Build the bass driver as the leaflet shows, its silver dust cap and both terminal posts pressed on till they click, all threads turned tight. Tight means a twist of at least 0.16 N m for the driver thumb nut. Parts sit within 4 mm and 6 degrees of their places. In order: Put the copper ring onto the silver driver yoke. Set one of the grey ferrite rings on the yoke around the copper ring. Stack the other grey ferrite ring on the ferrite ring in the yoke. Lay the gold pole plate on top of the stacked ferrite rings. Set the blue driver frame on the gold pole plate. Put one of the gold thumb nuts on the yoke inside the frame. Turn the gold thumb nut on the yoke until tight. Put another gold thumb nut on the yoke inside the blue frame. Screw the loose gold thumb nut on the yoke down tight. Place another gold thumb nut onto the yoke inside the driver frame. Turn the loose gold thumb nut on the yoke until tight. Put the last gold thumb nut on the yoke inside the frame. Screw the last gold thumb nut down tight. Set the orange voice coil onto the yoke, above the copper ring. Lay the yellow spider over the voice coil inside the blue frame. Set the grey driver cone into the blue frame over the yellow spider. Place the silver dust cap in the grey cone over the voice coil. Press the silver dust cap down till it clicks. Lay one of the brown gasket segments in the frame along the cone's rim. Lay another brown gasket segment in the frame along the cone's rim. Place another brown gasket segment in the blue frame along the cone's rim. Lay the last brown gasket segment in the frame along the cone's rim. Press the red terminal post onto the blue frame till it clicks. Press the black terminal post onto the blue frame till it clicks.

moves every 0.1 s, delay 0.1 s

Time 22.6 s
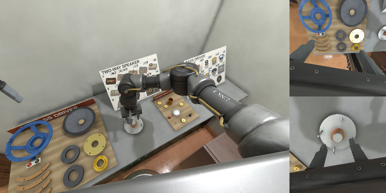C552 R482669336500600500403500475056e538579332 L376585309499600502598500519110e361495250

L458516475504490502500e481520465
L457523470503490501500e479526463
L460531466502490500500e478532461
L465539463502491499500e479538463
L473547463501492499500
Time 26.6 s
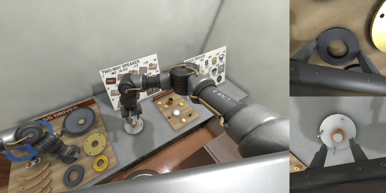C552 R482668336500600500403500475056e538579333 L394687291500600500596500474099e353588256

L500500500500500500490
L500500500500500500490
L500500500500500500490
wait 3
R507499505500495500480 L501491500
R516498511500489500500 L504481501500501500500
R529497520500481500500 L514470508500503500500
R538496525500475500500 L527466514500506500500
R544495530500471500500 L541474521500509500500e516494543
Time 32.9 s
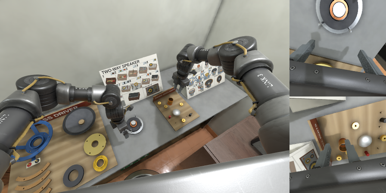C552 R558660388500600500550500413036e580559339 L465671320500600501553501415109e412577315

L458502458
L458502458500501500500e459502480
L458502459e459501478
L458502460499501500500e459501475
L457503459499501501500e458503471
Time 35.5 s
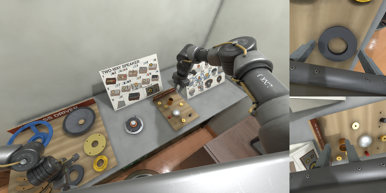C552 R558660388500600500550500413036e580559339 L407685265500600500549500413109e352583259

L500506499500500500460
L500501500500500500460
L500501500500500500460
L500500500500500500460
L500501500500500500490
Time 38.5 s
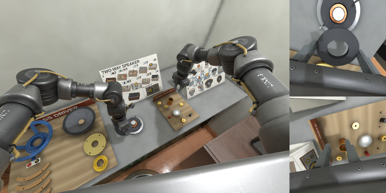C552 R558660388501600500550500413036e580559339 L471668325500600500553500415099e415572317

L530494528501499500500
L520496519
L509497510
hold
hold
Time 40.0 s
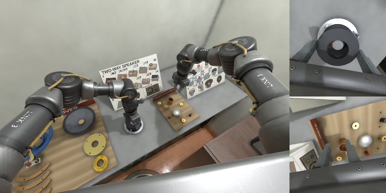C552 R558660388500600500550500413036e580559339 L482676336500600500554500416099e432577318

L500516499
L500515499
L500511500500500500500
L500506500
hold
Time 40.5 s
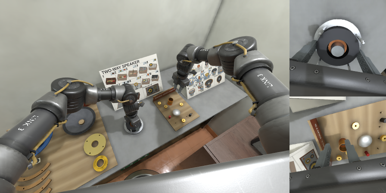C552 R558660388501600500550500413036e580559339 L482684336500600500554500416099e434582316

hold
L500500500500500500510
hold
hold
hold
L500498500
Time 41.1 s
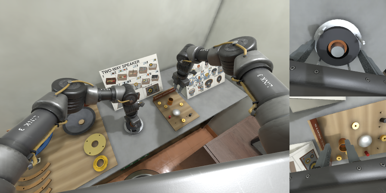C552 R558660388500600500550500413036e580559339 L482684336500600500554500416109e434583316

L499490499
L497480499500500500460e493484505
L489468496500500500460
L478464492500501500460
L464473486500501500460
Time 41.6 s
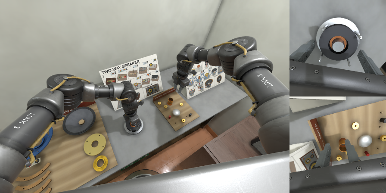C552 R558660388500600500550500413036e579559339 L480677335500600501554501416101e431578318

L452488481499502500469
L446501479499502500500
L445507479499502500500e448499486
L445510479500502500500e449499483
L445509479500502500500
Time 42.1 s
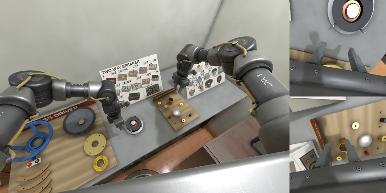C552 R558660388501600500550500413036e580559339 L459671327500600500551500414055e407573315

L446509479500502500500
L446509479499502500500
L448509480
L451508481500502500500e460497473
L463506485
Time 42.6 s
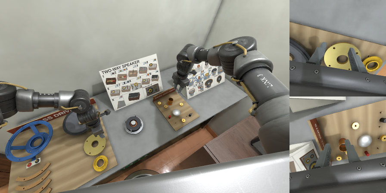C552 R558660388500600500550500413036e580559339 L433676318500600500549500413055e383573303

L475503490
L487501495
hold
hold
hold
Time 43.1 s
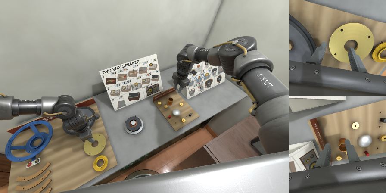C552 R558660388501600501550500413036e580559339 L421677313500600500547500412055e374572296

hold
L500508500
L500516501
L500520500
L500518500
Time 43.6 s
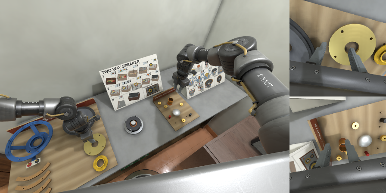C552 R558660388501600501550500413036e580559339 L421681313500600500547500412055e374574296

L500512500
L500506500500500500460
L500501500500500500460
L500500499500500500460
L500500499500500500490
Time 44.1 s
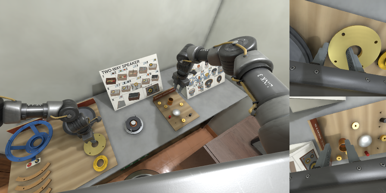C552 R558660388501600500550500413036e580559339 L421685313500600500547500412045e376578296

L500500499500500500490
L500500499500500500490
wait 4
L501491500
L503481501
L513469507
L525463512499499500500e515479519
L539470518e529484527
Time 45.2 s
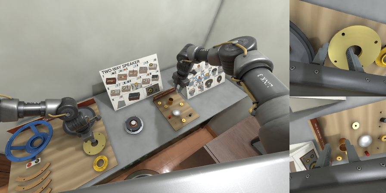C552 R558660388501600500550500413036e580559339 L423680314500600501547501412045e376575297

L548481522499498500500e540493530
L552490524499498499500e545498529
L552491524500498499500e547500526
L551490525500498499500e549498524
L552490524499498499500e549498521
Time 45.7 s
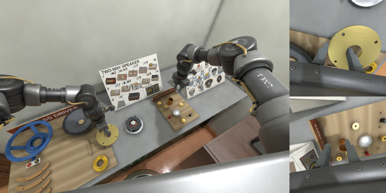C552 R558660388501600500550500413036e580559338 L444671324499600500550501413045e393571310

L551491524499498499500e550499518
L552491524500498499500e550498515
L549492522500498499500e548497512
L544492520500498499500e547497510
L534493516
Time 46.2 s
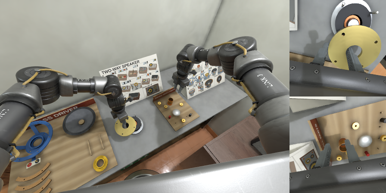C552 R558660388500600500550500413036e579559338 L468669336500600500553500415045e418571318

L524493511
L511496505
L504497501
hold
hold
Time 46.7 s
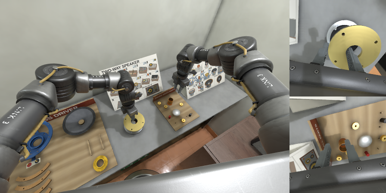C552 R558660388500600500550500413036e579559339 L479667341500600501554500416045e429570319

hold
L497502503498499500500
L495507507
L493509509
L494508508
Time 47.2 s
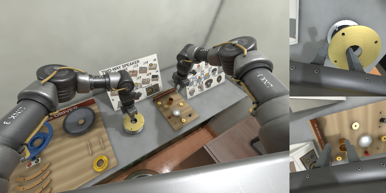C552 R558660388500600500550500413036e579559339 L478668342500600499555500416045e430571319

L496505505
L498504501
L500503499
L500503499
L500502499
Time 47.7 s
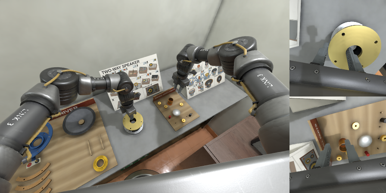C552 R558660388501600500550500413036e580559339 L476672344500600500555500416045e430574319

L500503499
L500505499
R500499499 L500509499
L500510499
L501510499
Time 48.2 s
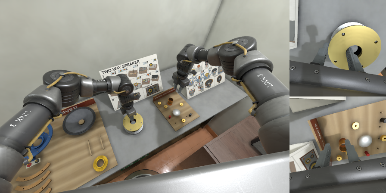C552 R558660388501600500550500413036e580559339 L476676344500600500555500416045e431576318

L501505499
hold
L500498499
hold
hold
L500500499500500500510
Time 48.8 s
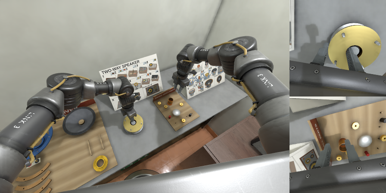C552 R558660388501600500550500413036e580559339 L476679344500600500555500416045e432578318

L500500499500500500509
hold
hold
L499494500
L498484500
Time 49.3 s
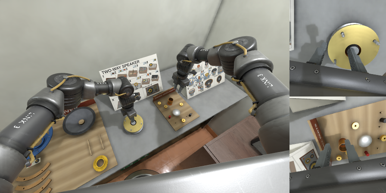C552 R558660388500600500550500413036e580559339 L476679344500600500555500416054e432578318

L489474497500501500538
L474470493e468476504
L457476488
L446486486
L441496484499501500500
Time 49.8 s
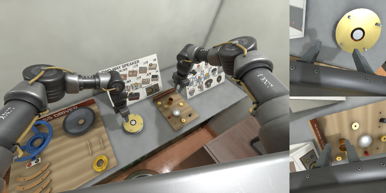C552 R558660388500600500550500413036e579559339 L465668341499600500554500416086e420570319

L440499484
L439499484500501500500e445492481
L439499483500501500500
L440499483
L440500483500501500500
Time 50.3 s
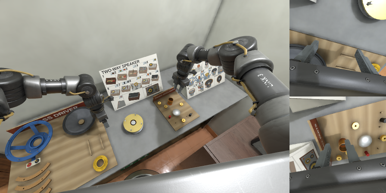C552 R558660388500600500550500413036e580559339 L436667334500600500552500415092e393566311

L440500484500501500500
L440500484e457492468
L440499484500501500500e460489467
L439499483
L440499483500501500500
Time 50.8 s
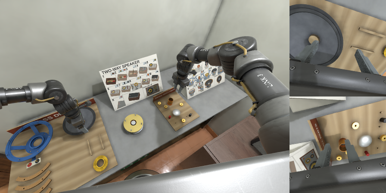C552 R558660388501600500550500413036e580559339 L407667326500600500551500414092e371564296

L439499483500501500500
L440499484
L440499484500501500500e476492467
L441499484
L440499484500501501500
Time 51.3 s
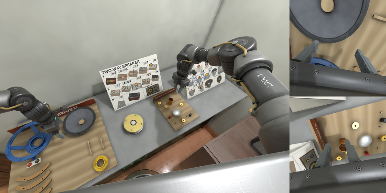C552 R558660388501600500550500413036e580559339 L378667319500600500549500413092e356560278

L441499483500501501500
L440499483500501500500
L440499484500501500500
L443499485e493495482
L451499487500501501500
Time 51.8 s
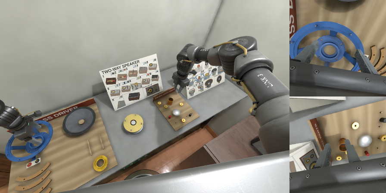C552 R558660388501600501550500413036e580559339 L349667311500600500548500412092e348558265

L464499491
L478500494
L490500497500500500500
hold
hold
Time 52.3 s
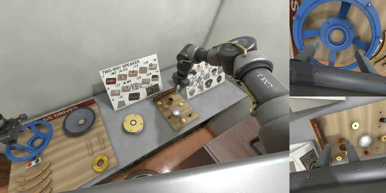C552 R558660388501600500550500413036e580559339 L336667308500600500547500412092e346558261

hold
L501508501
L501517502
L501527501
L500531501
L500534500
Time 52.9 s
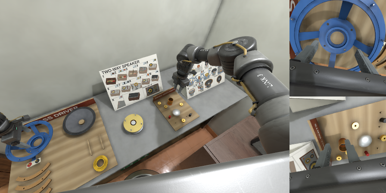C552 R558660388501600501550500413036e580559339 L336672308500600500547500412092e348561263

L500532500
L501526499
L501518500
L500510500
L500504500500500500460
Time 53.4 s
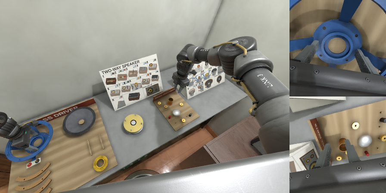C552 R558660388501600500550500413036e580559339 L336686308500600499547499412092e352571268

L500502499500500500460
L500501500500500501460
L500500500500500501460
L500500500500500500460
L500500500500500500490
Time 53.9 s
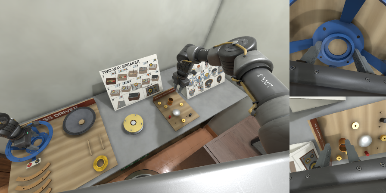C552 R558660388501600500550500413036e580559339 L336687308500600499547500412078e352572268

L500500500500500500490
L500500500500500500490
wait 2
L501490500
L503479500
L510465503e490473491
L521458505e490471490
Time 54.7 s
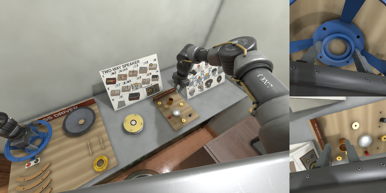C552 R558660388501600500550500413036e580559338 L337684308500600499547500412078e351570267

L537463509500499500500e494477496
L549475512e500486505
L556488515e506495516
L558495516e510498522
L558498515500499499500
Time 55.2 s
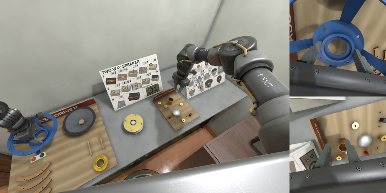C552 R558660388501600501550500413036e580559339 L354670313499600500548500412078e349560267

L558498515
L558497514
L558497514500499500500
L558498514e523505533
L559498515e527503536
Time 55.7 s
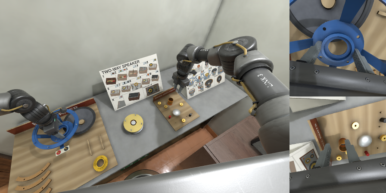C552 R558660388501600500550500413036e580559339 L382670320499600500550500413078e356562279

L558497516
L558497515500499499500
L559497514
L558497514
L557497515e540505532
